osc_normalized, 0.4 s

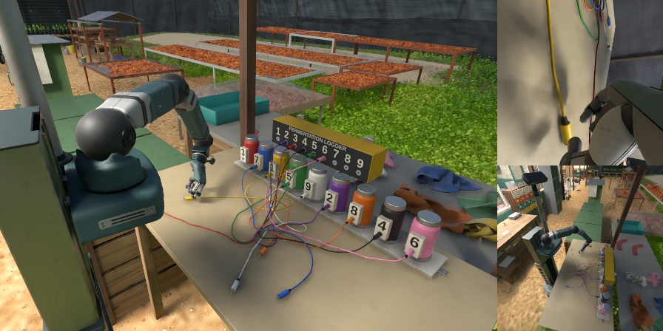R 334 320 882, -59 4 -81, -9 -100 1, 15, tips 17 26 106, 17 67 107, 7 44 74. Base. Camera 5 -672 1540, 46 76 -46, 85 -52 0

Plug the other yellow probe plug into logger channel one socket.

[-0.011, -0.001, -0.122, 0.000, 0.000, 0.000, 0.84, 0.006, 0.020, 0.000, 0.011, -0.042, 0.001, 0.000, 0.000, 0.000, 0.000, 0.000, 0.000]
